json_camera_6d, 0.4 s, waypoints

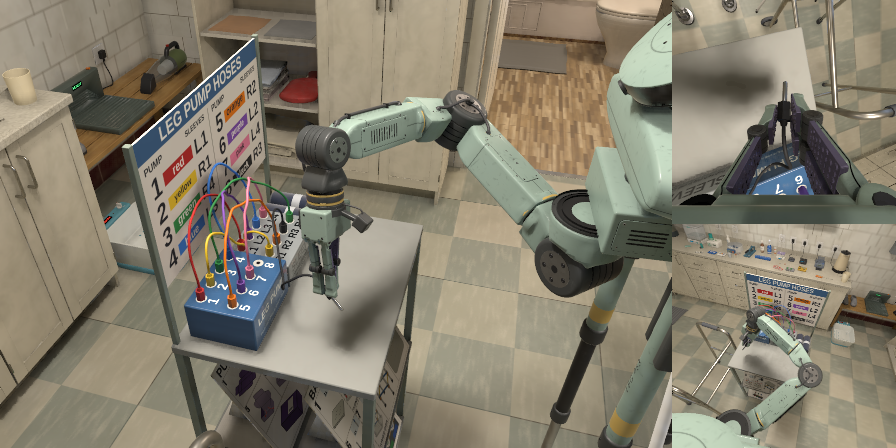R -13 105 1044, 4 94 34, -51 31 -80, 15. Camera 858, -1 -80 -60
{"arm": {"position": [-0.013, 0.105, 1.044], "rotation": [0.862, 0.145, -0.486, -0.506, 0.312, -0.804], "gripper": 0.015}}

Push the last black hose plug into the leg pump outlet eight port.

{"arm": {"position": [-0.041, 0.065, 1.047], "rotation": [0.866, 0.391, -0.313, -0.464, 0.392, -0.794], "gripper": 0.005}}
